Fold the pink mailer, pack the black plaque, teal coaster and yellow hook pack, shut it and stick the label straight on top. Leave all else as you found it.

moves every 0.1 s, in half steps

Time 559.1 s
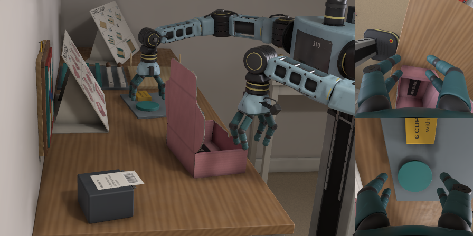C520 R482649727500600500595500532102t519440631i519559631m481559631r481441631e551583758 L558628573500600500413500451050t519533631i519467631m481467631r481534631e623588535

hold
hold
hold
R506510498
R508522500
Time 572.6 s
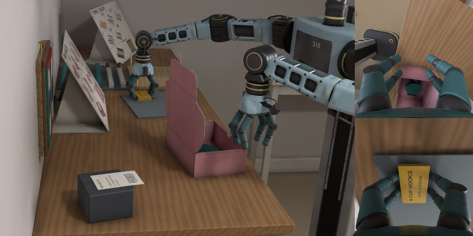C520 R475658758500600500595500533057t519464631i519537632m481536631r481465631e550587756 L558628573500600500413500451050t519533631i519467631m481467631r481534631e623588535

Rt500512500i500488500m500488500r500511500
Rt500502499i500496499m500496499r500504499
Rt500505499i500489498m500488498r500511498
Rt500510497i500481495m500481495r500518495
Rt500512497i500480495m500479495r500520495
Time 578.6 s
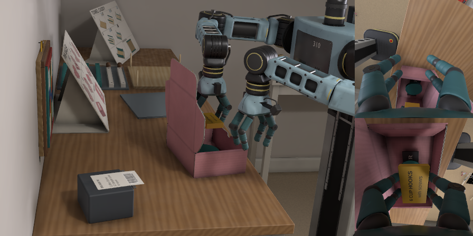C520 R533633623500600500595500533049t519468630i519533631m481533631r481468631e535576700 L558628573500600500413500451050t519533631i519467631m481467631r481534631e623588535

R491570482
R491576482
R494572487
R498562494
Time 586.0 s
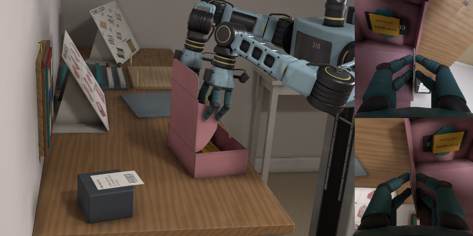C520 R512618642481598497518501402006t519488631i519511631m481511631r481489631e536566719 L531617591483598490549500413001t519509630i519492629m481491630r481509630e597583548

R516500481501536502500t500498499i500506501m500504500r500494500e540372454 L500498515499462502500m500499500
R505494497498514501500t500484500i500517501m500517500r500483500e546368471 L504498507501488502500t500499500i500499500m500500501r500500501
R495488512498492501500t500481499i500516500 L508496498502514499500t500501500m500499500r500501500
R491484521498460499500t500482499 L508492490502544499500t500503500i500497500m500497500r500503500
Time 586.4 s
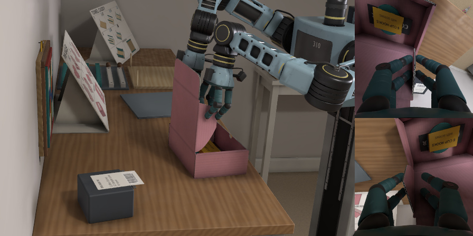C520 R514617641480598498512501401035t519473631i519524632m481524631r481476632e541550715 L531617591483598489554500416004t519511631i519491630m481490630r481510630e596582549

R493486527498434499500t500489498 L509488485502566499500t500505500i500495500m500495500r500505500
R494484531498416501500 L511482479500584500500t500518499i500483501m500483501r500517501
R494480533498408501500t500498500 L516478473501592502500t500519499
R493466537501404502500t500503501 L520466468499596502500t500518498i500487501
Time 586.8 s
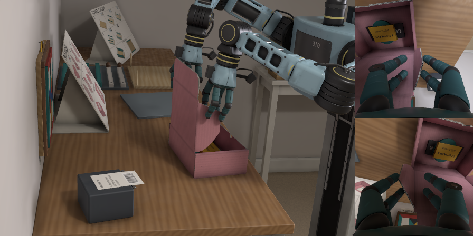C520 R512615645483598489553500415046t519465629i519528631m481528631r481472631e542551723 L532615588480598498513501401035t519528631i519477631m481477631r481523631e601582545

R493456543501402502500t500506502 L523454463501598502500t500508499m500493500r500507500
R490450548500398500500e509514556 L524448458500602500500t500499500
R488452549500396500500t500497501i500507500m500507500r500493500 L521450455500604500500t500502501i500491500m500491500r500509500
R481466544498396499500 L513466455502604501500
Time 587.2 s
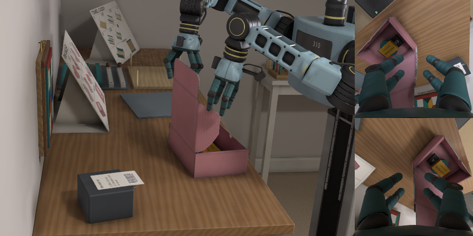C520 R511607652491598482589500455045t519469631i519530631m481530631r481470631e543553732 L536607582482598509459501409046t519533631i519470631m481470631r481530631e607581541

R474482536493398498500 L502482454505602503500
R464496528491400498500 L488496456508600506500
R454504522487400499500 L478504456510598508500
R452508513484404502500m500501500 L471508460509596512500
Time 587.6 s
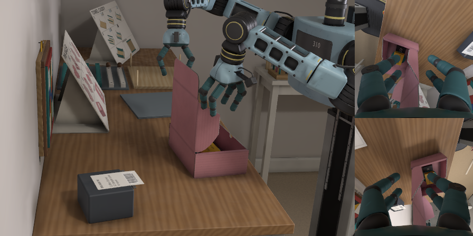C520 R505606656505597476600497508053t519465631i519534631m481534631r481466631e542559735 L534606575488597522418503443053t519535631i519465631m481465631r481535631e609581540

R454512506481408507500 L468512467508592516500
R464520495478412512500 L468520480509588525500
R471528485476416519500 L469528494508584529500
R479538475475420521500 L469538506507580533500
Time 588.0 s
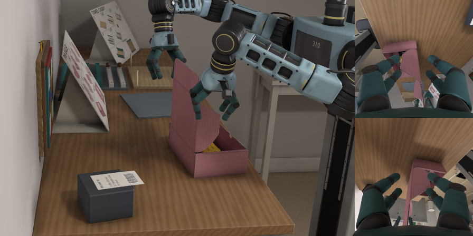C520 R499609655513594469584507554053t519465631i519534631m481535631r481465631e539564733 L529609572490594532401493488054t519535631i519465631m481465631r481535631e606583542

R483546467473424524500 L467546517505576534500
R487548466477434521500 L468548519504566532500
R492544469478446520500e489530482 L472544520503554528500
R497530480485464514500e492516486 L483530515503536520500
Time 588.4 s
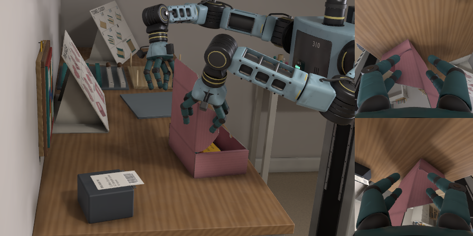C520 R496617649515591462559523578053t519465631i519534631m481535631r481465631e537570730 L523617575487591539405477522054t519535631i519465631m481465631r481535631e604588544

hold
hold
L502500501
R502500501500500500500
hold
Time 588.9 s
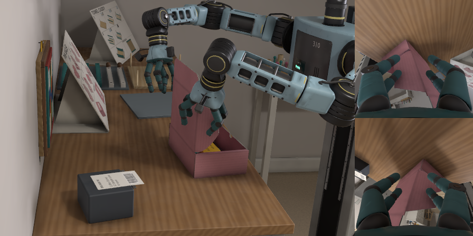C520 R496618648515591461554526580053t519465631i519534631m481535631r481465631e537571730 L523618575486590540407474527054t519535631i519465631m481465631r481535631e604589544

hold
R514498492 L504498514499502502500
R528498482499502502500 L505498528
R544498470499504504500 L507498544499504504500
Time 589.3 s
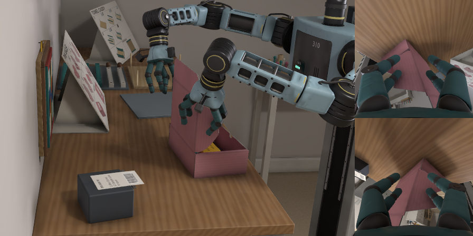C520 R498618647515591461554526580053t519465631i519534631m481535631r481465631e537571730 L523618577486591540408474528054t519535631i519465631m481465631r481535631e604589544

R551498466497504505500 L507498550499506504500
R548498464499506504500 L507498550
R543500468498506501500 L506500546501504502500
R531502475492512494500 L505502536508496500500m500501500
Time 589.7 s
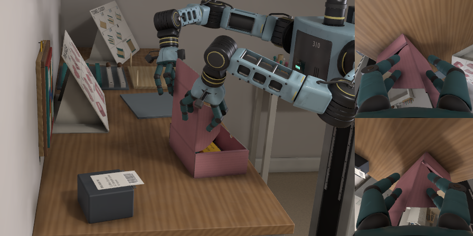C520 R505618642511591460556528578053t519465631i519534631m481536631r481465631e537570730 L523618584486591540409472530054t519535631i519465631m481464631r481535631e603590545

R522504480484518486500 L503504526520488499500m500502500
R513506486473526478500 L503506518534478497500
R510510489468530471500t500501500i500499500r500501500 L502510514544470495500m500501500r500499500
R508512492466532466500t500506499i500492499m500491499r500509498 L501512512547466492500t500494499i500509499m500509499r500491499
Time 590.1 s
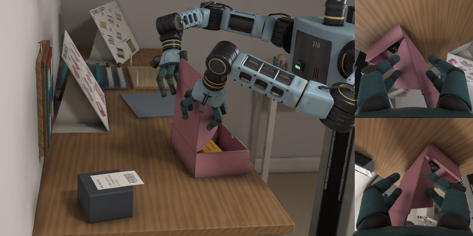C520 R507619639514585449567530568053t519465631i519534631m481536631r481465631e538573734 L523619588483584551406470518054t519535631i519465631m481463631r481535631e605593544

R506514492466532464500i500491499m500490499r500510498 L499514511549466489500m500510499
R506514490469532461500t500506499i500491499m500490499r500509498 L499514511548468485500t500494499i500509499r500491499
R504516491471530462500t500506499i500492499m500490499r500508499 L499514511546472486500t500494500i500508499m500509499r500492499
R504514491474526463500t500506499i500493499m500492499r500506499 L499514511543474484500t500495500i500506499m500507499r500494499
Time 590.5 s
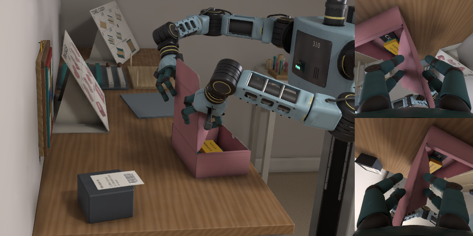C520 R508621637520571432583525551037t519472630i519525630m481528630r481475630e539580739 L523621590478570568403475494038t519528630i519474630m481472630r481526630e610598542

R502514491476524465500t500505500m500493500r500506500 L496512509540476485500t500495500i500506499m500507499r500494499
R502510491479520468500t500504500i500495500m500494500r500505500 L496510509535480484500t500495500i500505500m500507500r500494500
R501510489482518470500t500504500i500495500m500494500r500505500 L496510509531484485500t500496500i500505500m500506500r500494500
R501508489485516473500t500504500i500495500m500494499r500505500 L496508509527486487500t500496500i500505500m500506500r500494500
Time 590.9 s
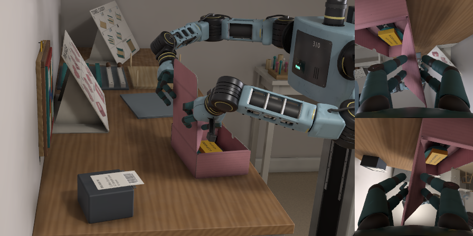C520 R508622635524558422591514538025t519478630i519519629m481522630r481481629e540585740 L522622591475557578403486479026t519522630i519480629m481477630r481521630e612603543

R502508491487514474500t500504500i500496500m500494499 L496508507523486486500t500495499i500506499m500508498r500493498
R500506492490512478500t500504500i500495499m500494499r500505499 L496506507520488489500t500494499i500507499m500509498r500491498
R500504494493508483500t500505499i500494498m500492498r500507498 L498504507516490490500t500493498i500508498m500510497r500490497
R501502496495506489500t500506499i500493498m500491498r500508498 L499502504t500494499i500508498m500511497r500490497
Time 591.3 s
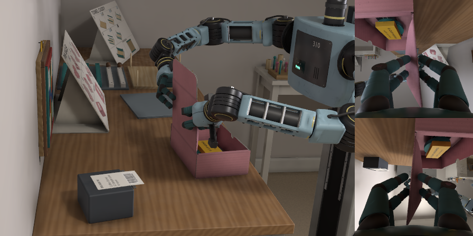C520 R508623634525550417595504531015t519483630i519514629m481518629r481485629e540588740 L521623592473550582404496471013t519516629i519487628m481482629r481516629e612605543

Rt500506498i500493498m500490497r500509497 Lt500494499i500508498m500512497r500489497
Rt500506499i500492498m500489497r500509497 Lt500495499i500509497m500511497r500488496
R502498501500500500500t500505499i500491498m500489497r500510497 Lt500494499i500510497m500511497r500487496
Rt500505499i500490497m500489497r500510497 Lt500494498i500511495m500510496r500487495
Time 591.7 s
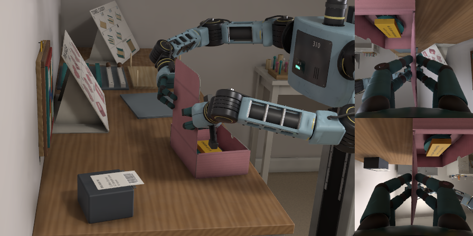C520 R508624633525548416595502530003t519490628i519509628m481511628r481490628e540589740 L521623593473548583405498470003t519510628i519491628m481490628r481510628e612605544

R502498501t500506498i500489496m500489496r500512496 Lt500494498i500512495m500511495r500487495
Ri500488495m500488495r500513495 Lt500493498i500513494m500513495r500486494
Rt500506498i500487494m500487494r500514494 Lt500493497i500514493m500514494r500485493
Rt500507497i500486493m500486493r500515493 Lt500492497i500515492m500515493r500484492
Rm500485493r500516492 Lt500492496i500516492m500516492r500483492
Rt500508496i500484492m500484492r500518491 Lt500491496i500517491m500517491r500481491
Rt500509496i500483491m500483491r500519490 Lt500490495i500518490m500518490r500480490
Ri500482490m500482490r500520489 Li500519489m500519489r500479489
Rt500510495i500481489m500481489 Lt500489494i500521488m500520488r500479488
Rt500511495i500480489m500480489r500522488 Lt500488494i500522487m500521488r500478487
Rt500511494i500479487m500479488r500523487 Lm500522487r500477486
R504500501499500504500t500512494i500478487m500478487r500524486 L505500503499500502500t500487493i500523485m500523486r500475485
R520502505494500522500i500477486m500477487r500525485 L520502505494500522500i500524485m500524486
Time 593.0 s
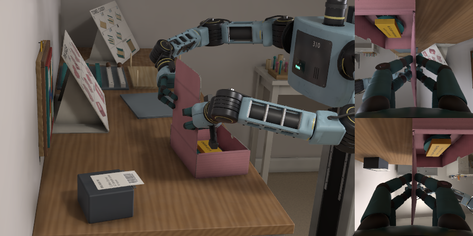C520 R508624634525549416595503530000t519492628i519508628m481510628r481491628e541589740 L521623593472548583405497470000t519509628i519492628m481491628r481509628e613605544

R538506511487500543500t500513493i500476485m500476485r500526484 L539506508487500543500t500486493i500525484m500525485r500474484
R547510514483500554500 L548510510483500554500t500485492i500526483m500526484r500473483
R547514514484500556500t500515492i500474483m500474484r500528482 L548512510481500555500i500527482m500527483r500472482
R540516512485500552500i500474482m500473483r500528481 L542514510482500550500t500484491m500527482r500471481
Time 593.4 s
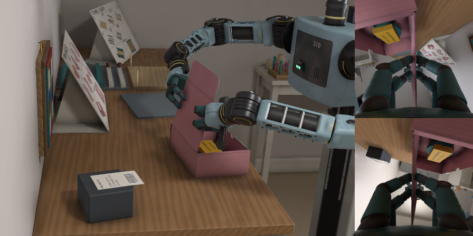C520 R514625635512546412591531528000t519492628i519507628m481509628r481491628e545590749 L527625595459546579409469471000t519509628i519493628m481491628r481509628e624607540

R536518511486500549500t500516491i500473481m500472482r500529480e530506542 L537518509484502550500
R538524511483500554500e531510539 L539522508483502554500
R539528513482500558500 L539526508482500557500t500488494i500521487m500521488r500477487
R531524508487500545500 L531522506485500545500t500496498i500508496m500508496r500492496
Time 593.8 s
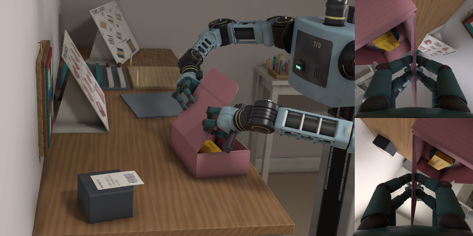C520 R520628637499539408578558524000t519492628i519507628m481509628r481491628e550591755 L533628596447539575422443475000t518509628i519493628m481491628r481509628e635608538

R518516506493500529500 L519514503t500501500i500499500m500499500r500501500
Lt500503500i500497500m500497500r500503500
R502504501 Lt500505500i500495500m500495500r500505500
Ri500473481r500530479 Lt500520502i500479502m500480502r500520502
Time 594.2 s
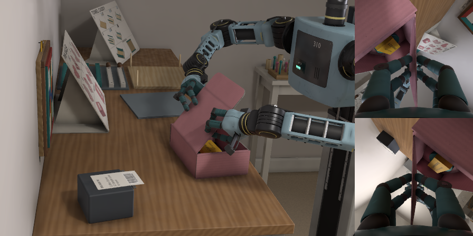C520 R521629637496537407573564523000t519492628i519507628m481509628r481491628e552592757 L534629596444537574427436477008t518513628i519489628m481486629r481514629e639608538

R502502501500500500500 Lt500529502i500469502m500470501r500530501
Lt500522502i500475502m500468500r500523501
Li500486501m500473499r500513501
Lm500482498
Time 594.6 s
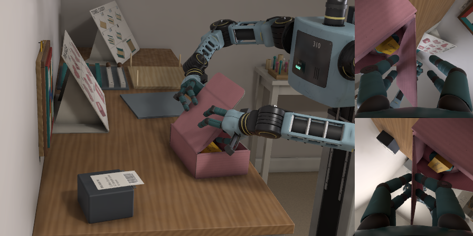C520 R521629637496537407573564523000t519492628i519507628m481509628r481491628e552592758 L534629596444537574427436477059t518538631i519463631m481453630r481538631e640608538

Lm500490499
Lm500497500
L502500499m500503501
L504498499m500506501
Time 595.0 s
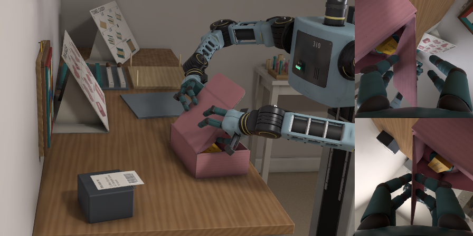C520 R521629637496537407573564523000t519492628i519507628m481509628r481491628e552592758 L534629596444537574427436477059t518538631i519462631m481447629r481538631e640608538

L505498497m500509501
L510494489m500511501
L515490479m500512501
L525486462m500512501
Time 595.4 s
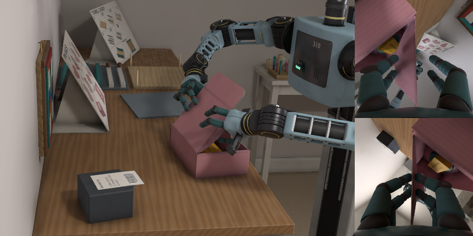C520 R521629637496537407573564523000t519492628i519507628m481509628r481491628e552592758 L536628594444537574427436477059t518538631i519462631m481457630r481538631e641607537

L534480448m500510501
L546476424m500508501
L551470412498498499500m500503500
L543450427491492488500m500499500
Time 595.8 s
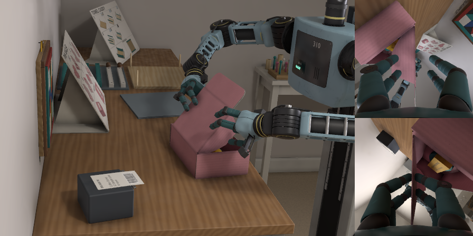C520 R521629637496537407573564523000t519492628i519507628m481509628r481491628e552592758 L542624582444538573427436477059t518538631i519462631m481465631r481538631e648600535

L528424455480482472500
L512394484464472452500
L503376497450462435500
L499374496442456430500m500499500
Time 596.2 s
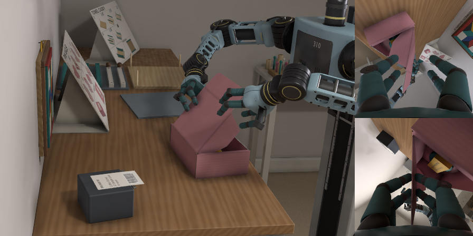C520 R521629637496537407573564523000t519492628i519507628m481509628r481491628e552592758 L545610579449564558415453477059t518538631i519462631m481463631r481538631e649591533

L494384493441458435500
L494416493457468454500
L498450499472482474500
hold
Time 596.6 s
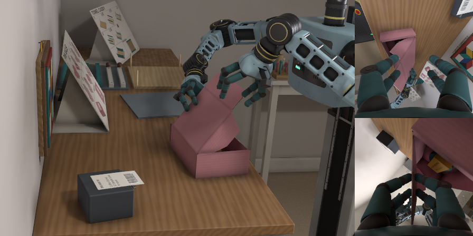C520 R521629637496537407573564523000t519492628i519507628m481509628r481491628e552592757 L544597578460585533410468471059t518538631i519462631m481462631r481538631e628591534

L502494501
Rt500515492r500531478
hold
hold
hold
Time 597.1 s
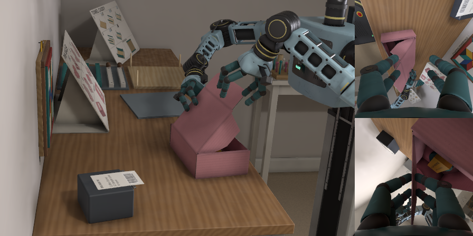C520 R521629637496537407573564523000t519492628i519507628m481509628r481491628e552592758 L544597578460586532409469471059t518538631i519462631m481462631r481538631e626590535

L491498529492498492500
L482498557483494482500
L470498589474492474500
L464500607469490469500e359448562
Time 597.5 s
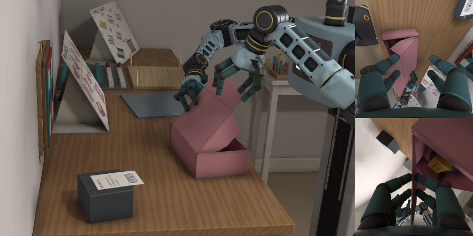C520 R521629637496537407573564523000t519492628i519507628m481509628r481491628e552592758 L541597586468592523407475471059t518538631i519462631m481462631r481538631e616589538

Re499502498 L462500616467492467500e368420572
L463500617467492469500e383398581
L466502621470494473500e399394589
L471504624475496478500e414396597
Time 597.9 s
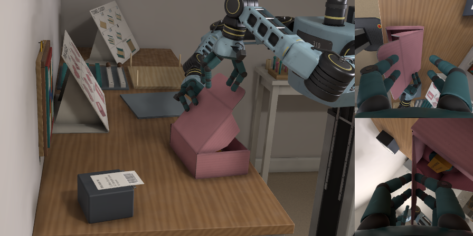C520 R521629637496537407573564523000t519492628i519507628m481509628r481491628e552592758 L536598604485599506405487471059t518538631i519462631m481462631r481538631e596576550

L480506613481496482500e434406594
L491508598486498485500e451432581
L508514568494498487500e472464551
L523522541499500488500
